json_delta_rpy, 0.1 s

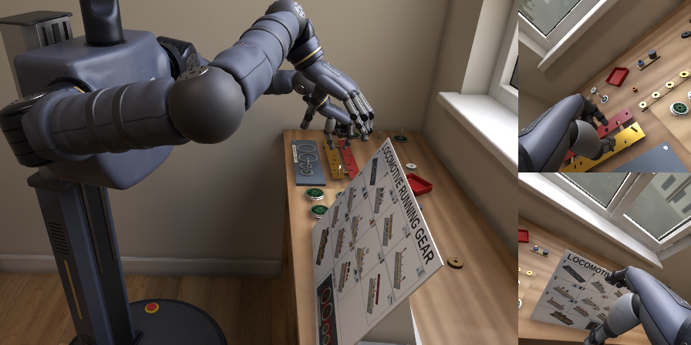R 507 50 1089, 0 0 -100, 100 0 0, 96, tips 15 -12 123, 21 106 124, 4 106 125, -13 107 122, -28 104 102. L 478 459 861, 4 1 -100, -96 -28 -4, 11, tips 15 -28 124, 15 -65 126, 7 -44 74, -10 -40 66, -22 -40 59. Base. Camera 594 -732 1418, -26 83 -49, 95 30 1

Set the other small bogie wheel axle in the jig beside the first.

{"left": {"position": {"x": 19.4, "y": 8.6, "z": -1.9}, "rotation": {"roll": -0.3, "pitch": 0.3, "yaw": 3.0}, "grip": 0.11}}
